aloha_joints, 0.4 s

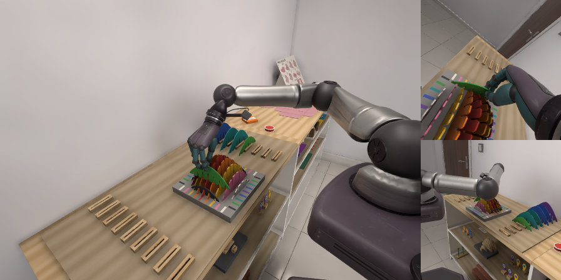R joints 40 90 94 98 -56 65 -52, 470 196 134, -3 11 -99, -22 97 11, 0, tips 15 40 124, 24 52 125, 7 53 125, -10 43 56, -22 42 51. Torso joints 664. Base. Camera 14 503 524, 71 -52 -48, -61 -79 -5
[0.707, 1.565, 1.648, 1.708, -0.982, 1.132, -0.903, 0.00, 0.015, 0.040, 0.124, 0.024, 0.052, 0.125, 0.007, 0.053, 0.125, -0.010, 0.043, 0.056, -0.022, 0.042, 0.051, 0.664, 0.000, 0.000, 0.000]

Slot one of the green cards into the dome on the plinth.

[0.710, 1.602, 1.593, 1.712, -1.014, 1.092, -0.933, 0.00, 0.018, 0.055, 0.118, 0.022, 0.044, 0.122, 0.005, 0.045, 0.122, -0.010, 0.043, 0.056, -0.021, 0.042, 0.051, 0.664, 0.000, 0.000, 0.000]
